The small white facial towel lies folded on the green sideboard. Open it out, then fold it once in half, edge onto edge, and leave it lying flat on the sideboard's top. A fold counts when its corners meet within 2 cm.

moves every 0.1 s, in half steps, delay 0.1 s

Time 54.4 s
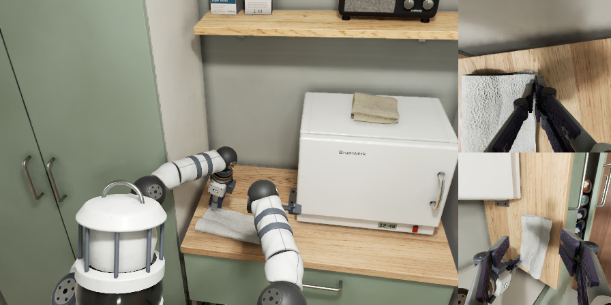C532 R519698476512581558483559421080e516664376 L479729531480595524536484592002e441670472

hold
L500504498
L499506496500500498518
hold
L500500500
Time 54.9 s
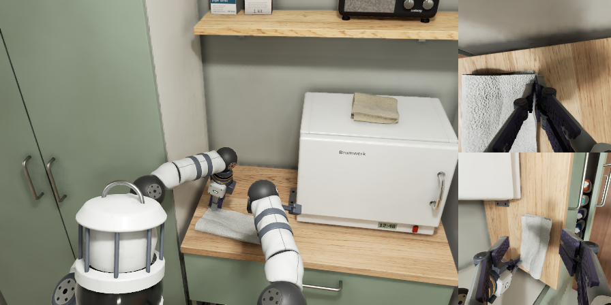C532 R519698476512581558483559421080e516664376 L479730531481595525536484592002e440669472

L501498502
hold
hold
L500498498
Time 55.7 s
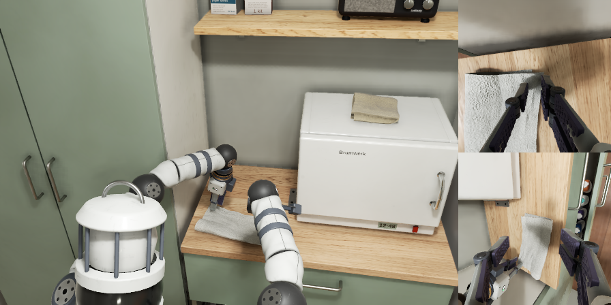C532 R519698476512581558483559421080e516664376 L480724530481595525536483592021e440666470

L526450461507502489500e473452485
L532458450509502486540
L529470455509502488534
L520480466506502491500
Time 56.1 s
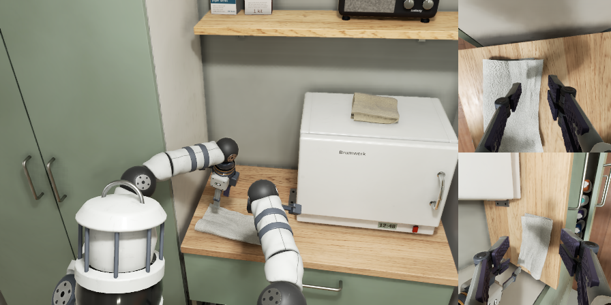C532 R519698476512581558483559421080e516664376 L485714521489594531536474590066e435656466

L510490482501502494500
L503496495
hold
hold
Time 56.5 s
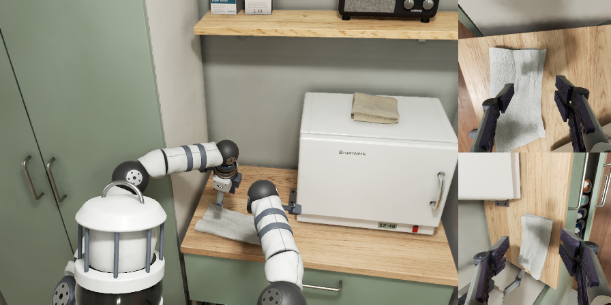C532 R519698476512581558483559421080e516664376 L487712518493594533536472589066e433653465

L493514513495502505490
L485528527492504508479
L483538537489504512500
L480540541487504511468
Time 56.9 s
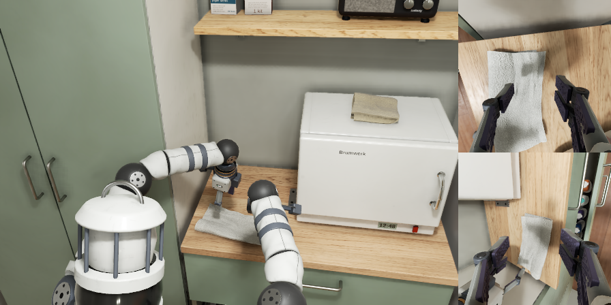C532 R519698476512581558483559421080e516663376 L485716522489595529539477589065e437659468

L480540541487504511500
L483540539489504512487
L486538532491504510500
L491536522494504509500
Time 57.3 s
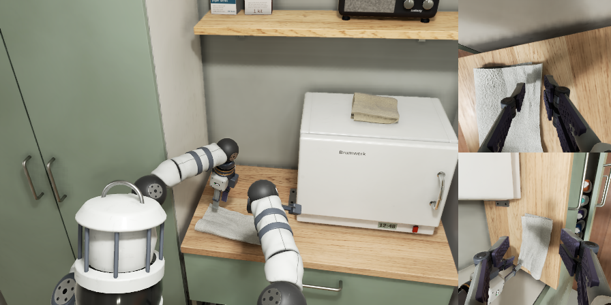C532 R519698476512581558483559421080e516663376 L481724530482596520543490590028e446675471

L493530513
L499524504501500502493
L498512500502500500500
L497506495500500500493
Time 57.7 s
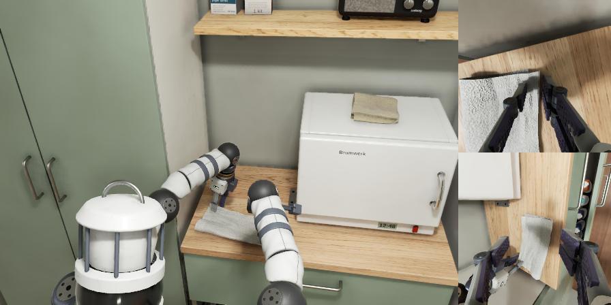C532 R519698476512581558483559421080e516663376 L480730532479596518544493589021e448680471

L497502493
L497502493500500500495
L496502493
L496504493500500500495
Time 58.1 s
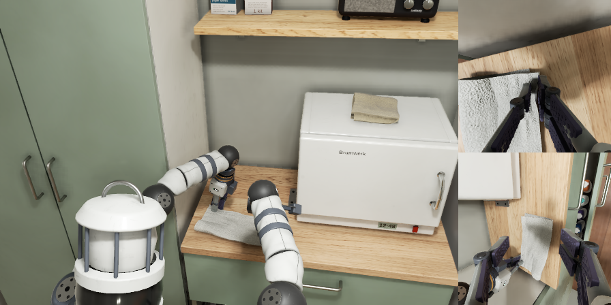C532 R519698476512581558483559421080e516664376 L480731531479596518545493589006e444675472

L497502493
hold
hold
hold
